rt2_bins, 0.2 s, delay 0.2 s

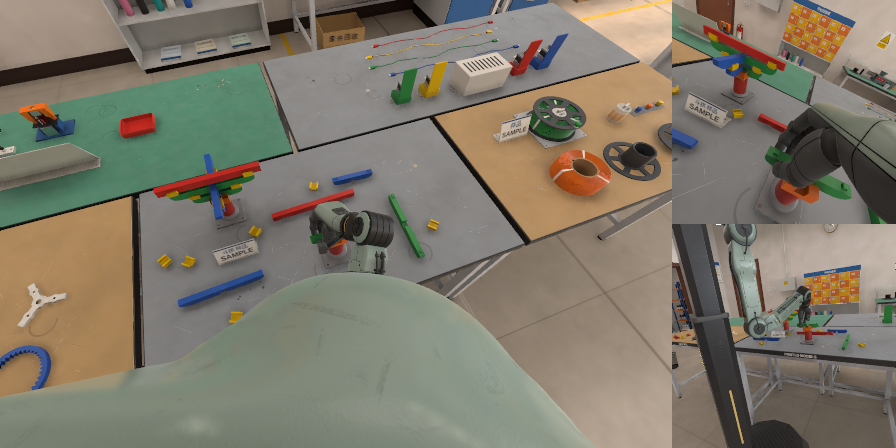R 468 122 134, -9 24 -97, 85 52 5, 12, tips 19 41 148, 30 73 150, 8 72 150, -14 52 67. Base. Head 10 60. Camera 96 12 870, 49 9 -87, 17 -98 0

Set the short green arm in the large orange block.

0 128 128 128 128 128 128 254 127 123 130 128 130 129 128 130 129 128 128 128 128 128 128 128 128
